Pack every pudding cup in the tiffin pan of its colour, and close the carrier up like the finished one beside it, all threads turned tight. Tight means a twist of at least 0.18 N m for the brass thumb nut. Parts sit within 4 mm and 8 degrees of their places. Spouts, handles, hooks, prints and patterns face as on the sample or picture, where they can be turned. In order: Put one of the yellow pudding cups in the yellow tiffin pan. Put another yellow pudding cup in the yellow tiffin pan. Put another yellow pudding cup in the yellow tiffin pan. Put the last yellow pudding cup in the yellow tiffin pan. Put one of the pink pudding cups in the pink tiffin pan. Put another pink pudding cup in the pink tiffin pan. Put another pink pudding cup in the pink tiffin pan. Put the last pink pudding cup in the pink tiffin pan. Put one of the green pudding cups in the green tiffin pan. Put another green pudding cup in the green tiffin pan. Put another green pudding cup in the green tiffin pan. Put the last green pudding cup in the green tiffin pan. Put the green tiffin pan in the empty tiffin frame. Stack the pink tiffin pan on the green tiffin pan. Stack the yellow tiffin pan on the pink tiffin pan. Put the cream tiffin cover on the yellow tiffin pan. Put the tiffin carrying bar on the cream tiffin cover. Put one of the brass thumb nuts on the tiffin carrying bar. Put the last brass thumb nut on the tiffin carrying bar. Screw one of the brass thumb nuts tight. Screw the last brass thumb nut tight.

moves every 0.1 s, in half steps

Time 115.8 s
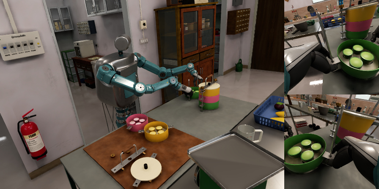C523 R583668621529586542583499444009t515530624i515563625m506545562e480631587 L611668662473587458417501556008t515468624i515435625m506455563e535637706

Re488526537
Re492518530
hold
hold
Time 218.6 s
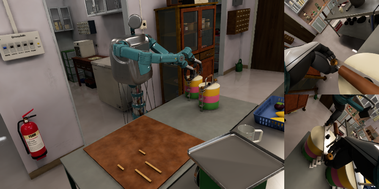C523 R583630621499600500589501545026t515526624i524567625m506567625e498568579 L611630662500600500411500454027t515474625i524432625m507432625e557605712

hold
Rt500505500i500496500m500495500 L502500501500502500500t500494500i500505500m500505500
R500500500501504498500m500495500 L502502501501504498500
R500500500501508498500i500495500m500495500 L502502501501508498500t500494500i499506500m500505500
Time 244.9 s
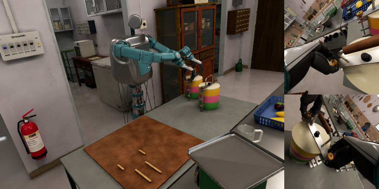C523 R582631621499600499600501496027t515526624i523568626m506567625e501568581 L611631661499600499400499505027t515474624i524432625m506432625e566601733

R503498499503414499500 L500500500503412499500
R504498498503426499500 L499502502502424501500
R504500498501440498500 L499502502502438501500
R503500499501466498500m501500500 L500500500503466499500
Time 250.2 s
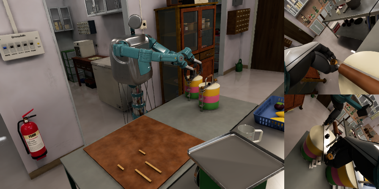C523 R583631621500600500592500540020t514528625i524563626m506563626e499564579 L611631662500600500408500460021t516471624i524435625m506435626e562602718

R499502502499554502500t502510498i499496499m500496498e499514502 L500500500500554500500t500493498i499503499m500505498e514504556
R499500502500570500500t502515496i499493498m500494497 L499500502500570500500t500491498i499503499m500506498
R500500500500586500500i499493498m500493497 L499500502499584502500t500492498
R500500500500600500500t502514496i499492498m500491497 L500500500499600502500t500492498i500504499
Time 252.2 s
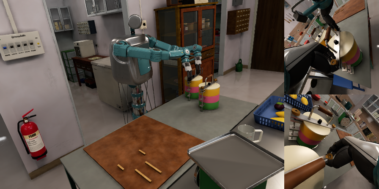C523 R583631621500600500497500400021t515528625i524564626m506565626e518573617 L611631662500600500504500600022t517472625i524436625m506436625e572591741

R501500498500444500500t500498500i500502500m500502500e483494433 L498502499502444501500t500501500i500497500m500497500
R501500498500412500500t500497500i500503500m500503500 L498502499502410501500t500501499e479536529
R497500498500394500500 L497500498500394500500t500501499
R498498499500388500500t500499500i500503500 L498498499500388500500
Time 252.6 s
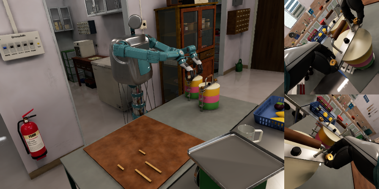C523 R583631621500600499548499413027t515525625i524566626m506567626e513572600 L611631662499600501452499588025t517473624i524433625m506433625e568597745

R498500499502388501500i500502500e445482406 L500500500500386500500t499500500i500499500m500499500
R500500500502388501500t500501500 L501500498500386500500t499500501
R500500500503388499500e450484434 L501500498501386498500
R498502499502390501500e460472449 L500500500501390498500
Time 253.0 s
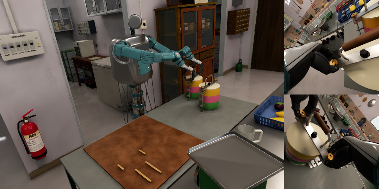C523 R583631621499600499599500486028t515526625i524569626m506568626e502568583 L611631662499600499401500515026t516474625i524433625m506432625e565602735

R501500498502404501500i499499499m500500499 L500500500501404498500t499500500
R503500499503420499500 L500500500502418501500e491492423
R503498499503430499500 L500500500502428501500
R503498499501452498500 L498500499503454499500
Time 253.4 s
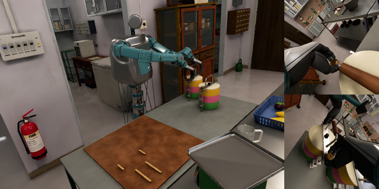C523 R583631621500600500591500541027t515526625i523568625m506568625e499565579 L611631662500600499409500458026t515474625i524433625m506432625e562602719

L497502501502482501500
L499500502
L500500500500500500500
hold
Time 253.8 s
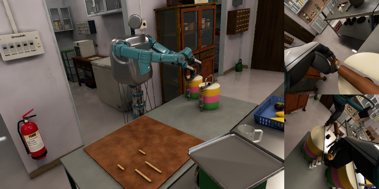C523 R583631621500600500589500545027t515526625i523568625m506568625e499566579 L611631662500600500411500455026t515474625i524433625m506432625e562601716

Rt500503499m500499500 Lt500498500i500501500m500502500
R500500500500502500500t500506499i500496500m500496500 L500502500500502500500t500495500i500504500m500505500
R500500500500504500500t500505500 L500502500500506500500t500495500
R501500498500510500500m500496500 L500502500502510501500t500495500i500505500m500501500
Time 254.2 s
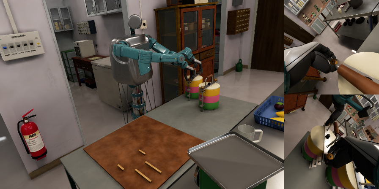C523 R583631621500600500590500544021t515529624i523565625m506565625e499566579 L611631662500600500410500457020t515471625i524435625m506435626e562601717

R501500498500516500500t500498500i500501500m500495500 L500500500502516501500t500501500i500505500
R498500499499536502500t500504499i500499500m500499500 L500500500500536500500t500498499i500501500m500502499
R498502499499560502500t501510497i500496499m500498498 L500502500498560499500t500492498i499502499m500506498
R499502502500576500500t501513496i499494498m500496497 L499502502500576500500t500488497i499503499m500507498
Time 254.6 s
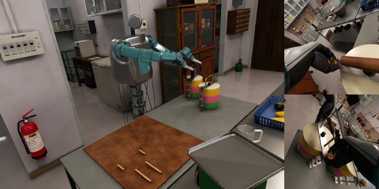C523 R583631620499600500598501519019t515531624i524565625m506563625e499564579 L611631661500600500402500481019t516470624i524437626m506436625e563603723

R501500503501590498500t502512496i499493498m500494497 L501500503500590500500t500488497i499504499e516494585
R503498502500604500500 L501500503499604502500t500487496i499505498
R503498502498612499500t503511497 L501500503499612502500t500486496i499505498m500507497
R503498502498614499500t503512497 L502500501499612502500i499506498
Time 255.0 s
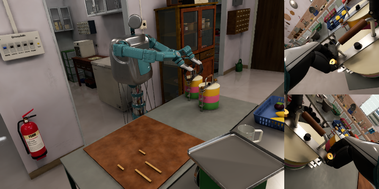C523 R583631621499600500587501450017t514531624i524564625m506562624e506567587 L611631662500600501414499552017t516469624i524437625m506436626e566601741

R502498501498612499500m500496499e553518588 L502500501499610502500
R502498501500610500500 L503500502497608501500
R503498499500606500500 L504500500497604501500
R503498499500600500500 L503500499498598499500
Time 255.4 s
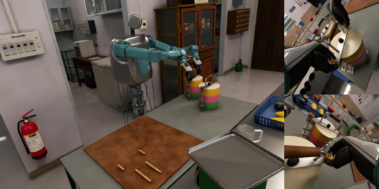C523 R583631621500600500516500401017t513530624i524563625m506562625e515572606 L611631662500600501484499599017t516469624i524438625m506436625e570594745

R502498501499578502500 L504498498498578499500
R500498500499542502500t505513496 L504498498499542502500
L502498497
L502498497500500500500t498486496
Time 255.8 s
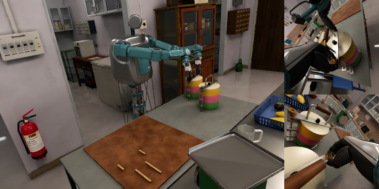C523 R583631621500600500489500401017t515531624i524564625m506562625e519573619 L611631662500600500512500599017t517469624i524438625m506436625e572591740

hold
hold
L500500500500500500500
hold
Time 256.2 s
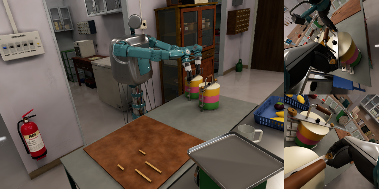C523 R583631621500600500489500401017t515531624i524564625m506562625e519573619 L611631662500600500512500599017t516469624i524438625m506436625e572591740

L501500498
hold
Rt502508498i499496499m500497499 Lt499491497i500503499m500504499
R502498497502496501500t501502500i500499500m500499500 L502500497500494500500t500498500i500501500m500501500
R502498497502490501500t500499500i500501500m500501500 L502498497500490500500t500501500i500499500m500499500
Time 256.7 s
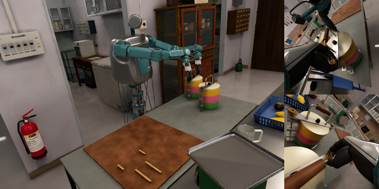C523 R583631621500600500490500400018t515530624i524564625m506562625e519573618 L611631662500600500510500599018t516470625i524438625m506436625e572591740

R501500498500488500500t500499500i500502500m500502500 L501498498500488500500t500501500i500498500m500498500
R503500499500476500500t500499500i500502500m500503500 L501500498500474500500t500501500i500497500m500498500
R503500499502440501500t501499500i500502500 L500502500502440501500t500501500i500497500m500497500
R499500497502408501500 L498502499502410501500t500502500e475538527
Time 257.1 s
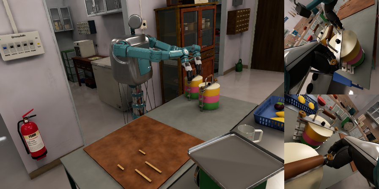C523 R584631621500600500514500401023t514528624i524566625m506565625e517573610 L611631662500600501486499599023t516472625i524435625m506434625e571593744

R497502498502392501500 L498500499500394500500
R497502501502388501500t500500499e450478398 L498500499498388499500i500499500
R498500499502388501500i500499500 L500500500498386499500t499501499i500499500
R500500500502388501500m500501500 L501500498500386500500i500499500
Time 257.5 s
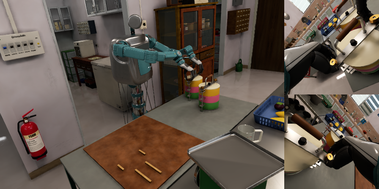C523 R583631621500600500581500441024t515527624i524567625m506565625e507569589 L611631662500600500420500560026t516474625i524433625m506432625e566601743

R498502499502388501500t500499500i500501500m500502500e451488437 L499500497502386501500
R498502499502390501500t500499501i500501500m500502500e462474453 L499500497503390499500e490504409
R501498498503404499500 L500500500501404498500
R503498499503420499500 L500500500501420498500
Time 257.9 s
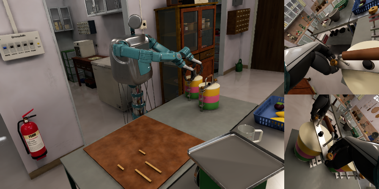C523 R582631621499600499599501514027t515526624i524568625m506567625e499565579 L611631662500600499401500487027t515475624i524433625m506432625e563603726

R503498499501432498500 L497502501502430501500
R503500499501456498500e499502502 L498500499502456501500
hold
hold
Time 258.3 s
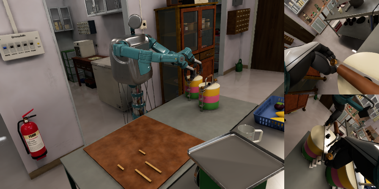C523 R583631620500600500589500545026t515526624i524567625m506567625e499566579 L611631661500600500411500455027t515475624i524433625m506432625e561601716

L499502502500500500500
hold
Rt500503500i500499500m500498500 L500500500t500499500i500501500m500502500
R500498500500502500500t500506500i500496500m500495500 L502500501502502501500t500496500i500504500m500505500
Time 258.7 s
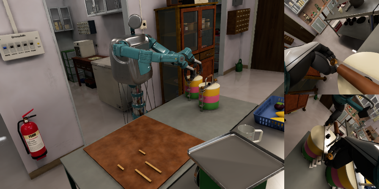C523 R583631620500600500589500545026t515526624i524567625m506567625e499566579 L611631662500600500411500455027t515475624i524433625m506433625e561602716

R500498500500506500500 L502500501502506501500m500505500
R500500500500510500500t500501500i500496500m500495500 L500500500500510500500t500496500i500504500m500505500
R500500500500516500500t500502499i500501500m500499499 L498500499500518500500t500497500i500499500m500500499
R497502501500538500500t501508498i500498500m500497499e499498497 L498500499500540500500t500499500i499501500m500502499
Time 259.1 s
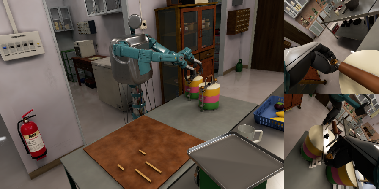C523 R583631621500600500593500536021t515529625i524565625m506564626e499565579 L611631662500600501406500465021t515471624i524435626m506436625e562602718

R497502501499562502500t501515496i499496499m500495498 L498502499500562500500t500493498i499505499m500505498
R500500500500578500500t502517495i499492498m500491497 L500500500500576500500t501488497i499508498m500508498e516502576
R502500501500594500500m500490496 L500500500499592502500t500491497i499506498m500506498
R502500501500606500500i499492497 L498500499499606502500
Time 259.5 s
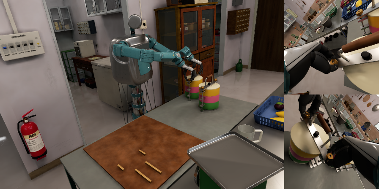C523 R583631621499600500597501476017t515531624i524563625m507564625e501566581 L611631662500600501403500525018t516469624i524436625m506437625e565603733

R502500501498612499500 L498500499499612502500
R501500498498614499500t502516495e554516579 L498500499499612502500t500490497i499506498m500506497
R501498498500612500500 L498500499499610502500t501488497i499507498m500507497
R501498498500608500500 L498500499499608502500t501487496m500508497
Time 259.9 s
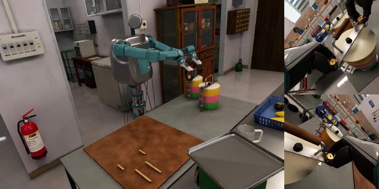C523 R583631621500600501549501413017t515530624i524562625m507563625e511570596 L611631662500600501451499587017t515469624i524436625m506437625e568597746

R501500498498604499500 L498500499499602502500
R501498498498598499500 L498500499499596502500
R500498500500574500500t503517495i499495499m499492497 L498498499498574499500
R498500499500538500500 L497498498498538499500
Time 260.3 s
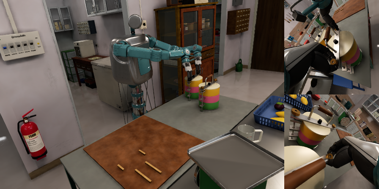C523 R583631621500600500491500400017t514531624i524563625m506564625e518573617 L612631662500600500509500600017t515470624i524437625m506438625e572591741

L497498498500512500500
hold
hold
R499498497500496500500t502509498i499497499m500496498 L498498499500496500500t500493498i499503499m500503499
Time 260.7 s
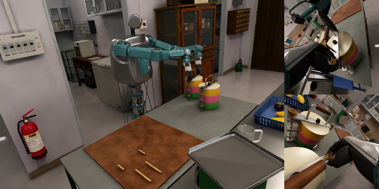C523 R583631621500600500489500401017t514531624i524563625m506563625e519573619 L612631662500600500511500599017t515470624i524437625m506438625e572591739

R499498497500492500500t499500500i500501500m501500500e499492486 L498498499500492500500t500499500i500499500m500500501
R499500497500488500500t500499500m500501500 L498498499500488500500t500501500m500499500
R500500500500480500500t500499500i500502500m500502500 L498500499500480500500t500501500i500498500m500498500
R500500500500448500500t500499500i500502500m500503500 L497500501502448501500t500501500i500498500m500498499
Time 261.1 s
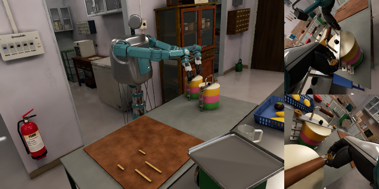C523 R583631621500600500503500400022t515528625i524564625m506565625e518572615 L611631662500600500497500600022t515472624i524435625m506436625e571592741

R500500500500414500500t500498500i500503500m500503500 L497502501502414501500e478536531
R497500498500394500500t500498499i500502500 L498500499501394498500t501501500
R497500498502388501500e453478397 L499500497500388500500
R500500500502386501500 L501500498498386499500t501500500
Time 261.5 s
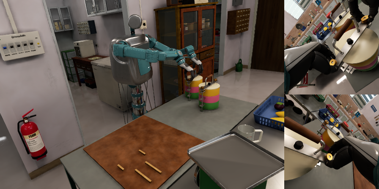C523 R583631620500600500571500429026t515526624i524567625m506568625e510569595 L611631662499600501429499571024t515473624i524434625m506434625e567599745

R499500502502386501500t500499500i500501500 L502500501498386499500
R499500502502386501500e447482431 L500500500500386500500t500499500
R498500499502388501500e462472450 L501500498502388501500
R500500500503402499500 L500500500503402499500
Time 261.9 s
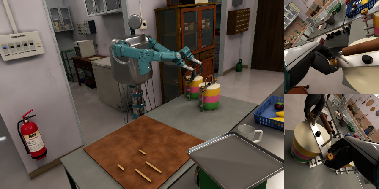C523 R582631620499600499600501503027t515525624i524567625m506568625e501565581 L611631662499600499400499498023t516472624i524434625m506434625e564604730

R500500500501420498500 L500500500503420499500
R503498499501430498500 L500500500503428499500e491486431
R502498501501448498500 L500500500502448501500
L498498499500476500500
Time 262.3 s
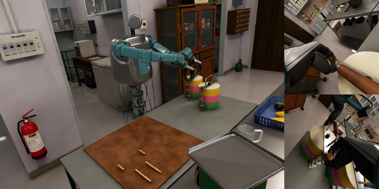C523 R583631620500600500590500545027t515525624i524567625m506568625e499565579 L611631662499600500411499455023t516472624i524434625m506434625e562602716

R500500500500494500500
L499500502
hold
Rm500499500 Lt500501500i500499500m500499500
Rt500504501i500496501m500495500 L500500500500502500500t499497500i500504500
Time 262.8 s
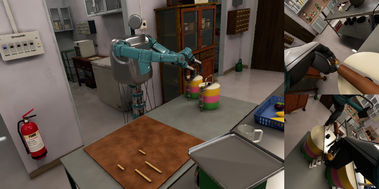C523 R583631620500600500589500545027t515525624i524567625m506568625e499565579 L611631662500600500411500455024t516472624i524434625m506434625e561602716

R499502502500502500500t501504500i500496500m500495500 L500500500500504500500i500504500
R499502502500504500500t500505500i499495500m500495500 L500502500500504500500
R500500500500506500500t500505500i499498500m500499500e502490501 L500502500500504500500t500501500i499500500
R500500500500508500500t500501500m500499500 L500500500502508501500t501495498i499502499m500503499
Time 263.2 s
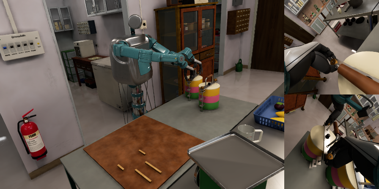C523 R583631621500600500590500543020t515529625i524564626m506564626e499565579 L611631662500600500410500457022t515471624i524435625m506433625e561602717

R500500500500512500500t501508498i499495499m500495498 L500500500502512501500t501489497i499505498m500505498
R498502499499528502500t502515495i499491497m500491496e498502499 L500500500500528500500t501485496i499507498m500507498
R497502501499552502500t503520493i499489496m499489495e497518501 L500500500498554499500i499507498
R499502502500570500500 L501500503498570499500t501489497m500504499
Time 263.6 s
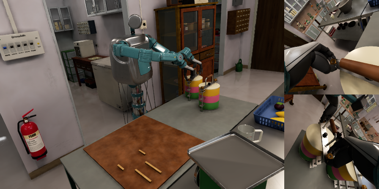C523 R583631621499600500597501523017t514531624i524564625m507563625e499565579 L611631662500600500402500478018t516469624i523436625m506435624e562603723

R500500500500586500500 L502500501500584500500t501486496i499507498m500505498
R500500500500600500500 L502500501500600500500t501484495i499508498m500506498
R502500501500610500500 L500500500500610500500t501482494i499509497m500507497
R502500501498614499500e553514572 L500500500500614500500i499509498e522472575
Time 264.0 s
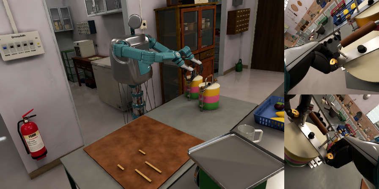C523 R583631621499600501589501455016t514531624i525563625m506562625e504569586 L611631662500600501411500545017t516468624i524436625m507436624e565602739

R502500501498614499500 L500500500499612502500i499510497m499508497
R501498498498610499500 L500500500499610502500t500485495i499508498m499506498
R501498498500606500500 L501500498497606501500t500486496
R501498498499600502500e540504608 L501500498497600501500t499488497i499506499m500504499
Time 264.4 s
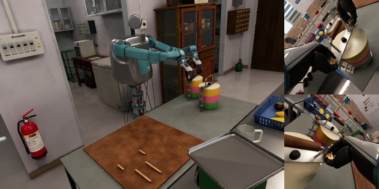C523 R583631621501600500539500408016t513531624i525562625m506562625e515573604 L611631662500600501461499592017t516468624i524437625m506436624e570595746

R500498500499588502500 L499498497497588501500t499487496i499507498m500505499
R500498500500552500500t506519493 L499498497498554499500t499484495i499508497m500505498
R498500499500518500500 L498500496500520500500t498482494i499510497m500506498
Rt509519494 Lt497481493
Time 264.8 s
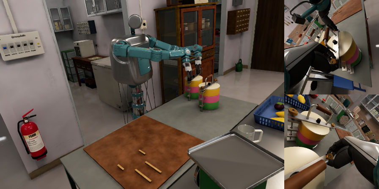C523 R583631621500600501490500401016t511531624i525562625m506562625e519573619 L612631662501600499510501599017t518469624i524436625m505437624e572591740

Lt496481493i498510497
Rt506514496i498494498m500493497 Lt497486496i498507498m501504499
R498498499500490500500t501504499i499498499m500498499 L498500496500496500500t499496499i499502499m500501499
R498498499500480500500t499500500i500501500m500501500 L498500496502492501500t500501500i500499500m500499500
